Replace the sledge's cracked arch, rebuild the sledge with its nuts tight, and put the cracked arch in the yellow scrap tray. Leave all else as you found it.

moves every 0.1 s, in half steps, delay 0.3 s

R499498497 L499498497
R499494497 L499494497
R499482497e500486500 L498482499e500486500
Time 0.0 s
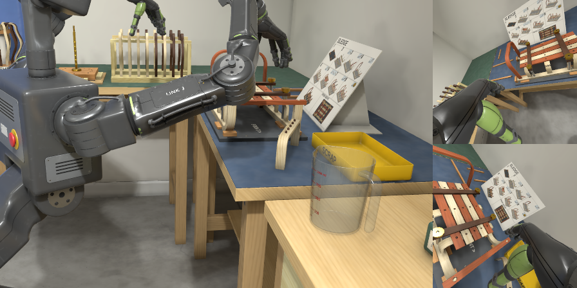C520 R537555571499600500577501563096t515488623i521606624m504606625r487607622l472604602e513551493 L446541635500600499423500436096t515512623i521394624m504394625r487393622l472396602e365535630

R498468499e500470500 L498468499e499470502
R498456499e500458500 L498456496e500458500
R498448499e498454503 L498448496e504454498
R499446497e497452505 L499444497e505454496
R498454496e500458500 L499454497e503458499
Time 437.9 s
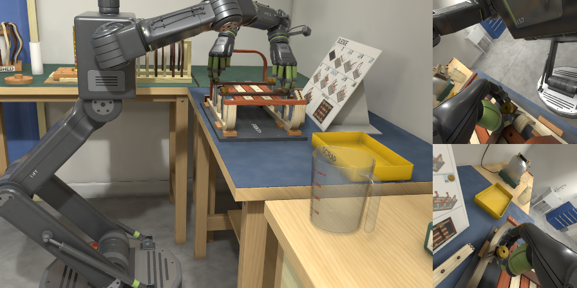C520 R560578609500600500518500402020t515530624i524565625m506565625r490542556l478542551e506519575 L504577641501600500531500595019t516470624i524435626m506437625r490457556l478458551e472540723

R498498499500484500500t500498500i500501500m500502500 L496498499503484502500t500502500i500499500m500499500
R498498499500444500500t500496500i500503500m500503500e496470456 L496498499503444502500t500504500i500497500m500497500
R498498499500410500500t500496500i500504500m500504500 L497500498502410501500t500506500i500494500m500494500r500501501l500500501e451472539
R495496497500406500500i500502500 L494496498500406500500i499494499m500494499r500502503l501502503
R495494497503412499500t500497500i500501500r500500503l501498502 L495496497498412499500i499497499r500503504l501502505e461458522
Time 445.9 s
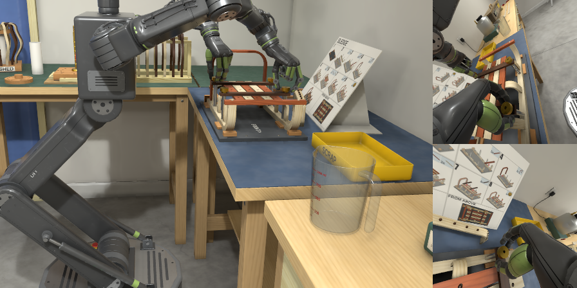C520 R560578609499600500593501463034t515523624i524572625m506571625r490541560l478540555e504511549 L504577641500600501437499578031t516476624i524431625m507429626r490458557l478459552e461529730

R499500497502412501500r500500501 L499500497500408500500l501501504
R499498497501416498500 L499498497500414500500r500500502e550458423
R499498497500420500500 L498498499500418500500
R500496500500422500500e511566481 L498498499502420501500
R499498502500418500500e518578498 L498498499502418501500e537472418
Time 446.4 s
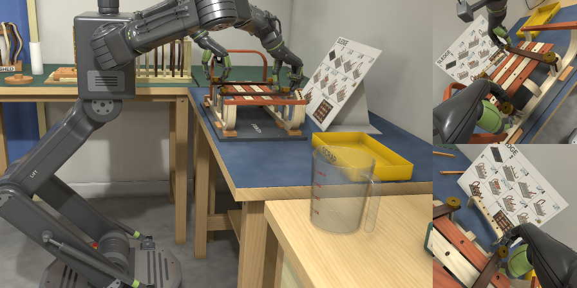C520 R560578608499600500587501550033t515523624i524571625m506571625r490540566l478539560e502520528 L504577641500600500400500498033t515477624i524430625m507429626r490459565l479461559e472515714

R498500499500418500500 L498500499500418500500e521458417
R498500499500412500500 L497498501500412500500e506444414
R499498502501406498500 L497496501500406500500e507460420
R498498503501404498500 L497498501500408500500e504470427
R498498503501414498500 L499500502500418500500e502480443
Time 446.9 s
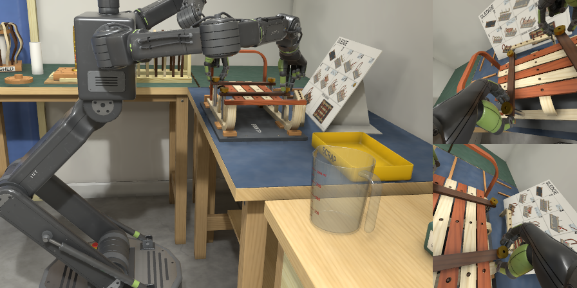C520 R560578608499600500529501596033t515523624i524571625m506571625r490540566l478539560e506535530 L504577640500600500429500429033t515477624i524430625m507429626r490459566l479461560e479505692

R499498502498426499500 L499498502500428500500e497480452
R499498502498432499500 L499498502500432500500
R496496502498458499500 L497498501500458500500e501498481
R496496502498484499500 L496498502500484500500
hold
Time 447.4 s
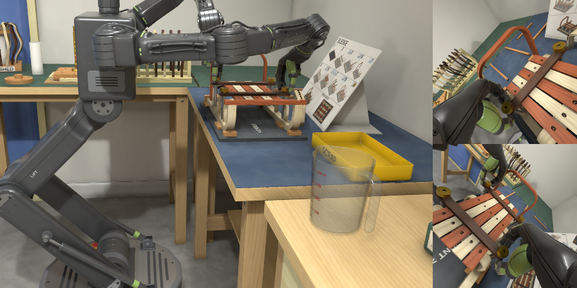C520 R560578608499600500452499588033t515523624i524571625m506571625r490540566l478539560e512538555 L504577640500600500500500400033t515477624i524430625m507429626r490459566l479461560e480499677

R497498498
Rt500505500i500495500m500495500 Lt500495500i500504500m500506499
Rt500512500i500488500m500488500 L499498502500502500500t500488500i500511500m500513499
R496498502500502500500t500512500i500488500m500488500 Lt500488500i500511500m500512500
Rt500500499i499500499m500500499 L497498501498504499500t500500499i500499500m499499500
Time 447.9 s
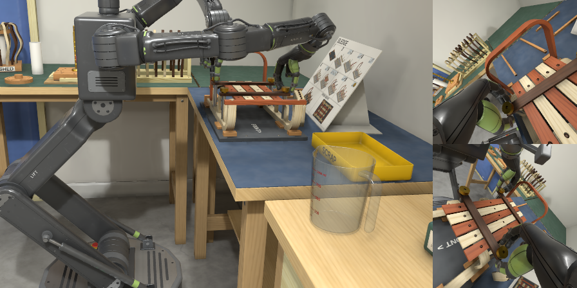C520 R560578608499600500441499580033t515523624i524571625m506571625r490540566l478539560e512538558 L504577640500600501514501401032t515477624i524430625m507429626r490459566l479461560e479498676

R498500499500506500500t501506497i499501498m500500497r500500499l501500499 L498500499498506499500t501495498i499500499m499500498r500500498l500499499
R498500499500530500500t501512496i499499498m499498497r500500497l501500497 L498500499500528500500t501489496i498503498m499502497r500500497l501500497
R498498499500556500500t501510497i499497499 L497498501502556501500t501488496i499506498m500505497r500500497l501500497
R496496499500570500500i499495499m500496499r500500497l501500497 L497498501500570500500t501487497i499508498m500507498r500500497l501500497
R494496501500580500500t501509498i499494499r500500497e481494407 L497498501500580500500r500500497l501500497
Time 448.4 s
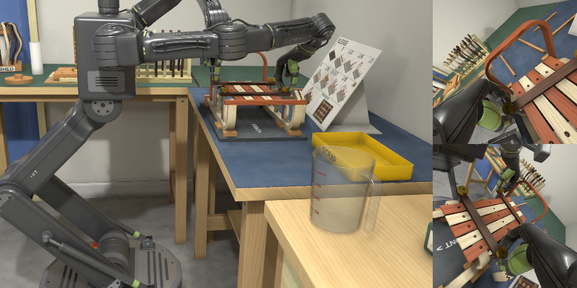C520 R560578608499600500442499582022t515528624i524565625m507566625r490540566l479539559e512538557 L504577641501600500511500401022t515471624i524433626m506435625r490459566l479461559e479498677

R496496502500590500500l500500498e474472414 L497498501500590500500t500489497r500500497
R497496501501594498500t502511497i499493498m500494498r500500497l500500498 L497498501498594499500i499508498r500500497l500500498
R497498501501588498500t503512497l500500498e473456450 L497498501498588499500e476504571
R497498501500582500500i499492498r500501497l500501498 L497498501500580500500r500499497l500499498
R497496501500580500500 L497498501500578500500
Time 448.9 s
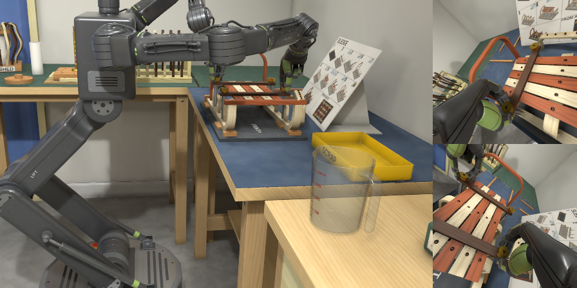C520 R560578608499600499506501600020t514530624i524565625m506565624r490540561l479539555e508536533 L504577641500600501447500415020t515469624i524434625m506436625r490460561l479461555e476497686

R497498501500580500500 L497498501500578500500e469526581
R497498501500580500500r500501499l500501498 L497498501500580500500r500499499l500499499
R496498502500580500500e497446539 L497498501500580500500
R497498501500586500500 L497498501500582500500e456534574
R497498501500588500500t503512497m500495499r499501499 L497498501500586500500t501488497m500506498r499499499l500499499e455530562
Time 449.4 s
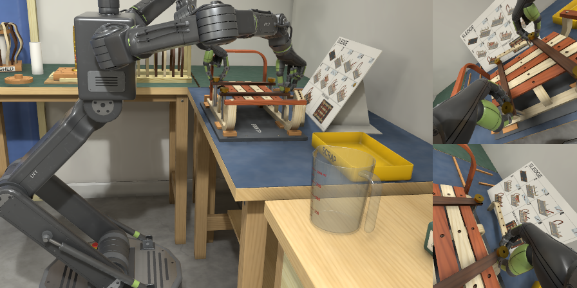C520 R560578608499600500579501561020t514530624i524565625m506565624r490541558l479541552e502521528 L504577641500600500401500485020t515470624i524434625m506436625r490459557l479460552e467502710

R497498501500586500500 L497498501500584500500
R497498501500580500500e510480574 L497498501499578502500
R499498502500574500500 L498498499499574502500
R499498502500574500500 L498498499498574499500e509570526
R497498501500576500500 L498498499498576499500e525594520
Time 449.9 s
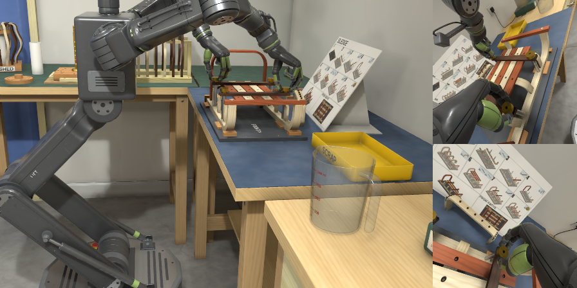C520 R560578608500600500599500487020t514530624i524565625m506565625r490542556l478541551e503511544 L504577641500600501419500559019t515470624i524434625m506436625r490458556l478458551e458512726

R497498501500580500500t504513496i498493498r500501499 L500498500500582500500e540604506
R500498500500586500500 L498500499500588500500e552602485
R500498500502598501500 L498500499500600500500e561582464
R497498501502596501500 L498498499500596500500
R497498501500556500500 L497498498500556500500
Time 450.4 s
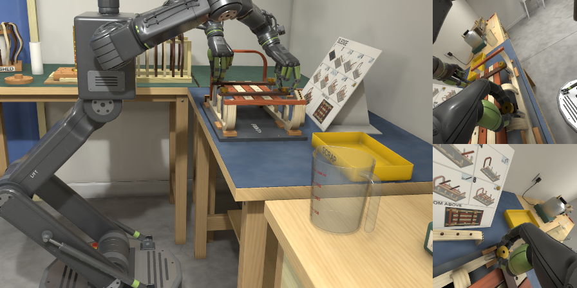C520 R560578609500600500566500425020t515530624i524565625m506565625r490543556l478541551e505513564 L504577641500600500479500598020t515470624i524434625m506436625r490458556l478458550e465535729

R496498499
L495498497501502498500t500488496r500499500
R497498498502500501500 L497498498
hold
R498498499
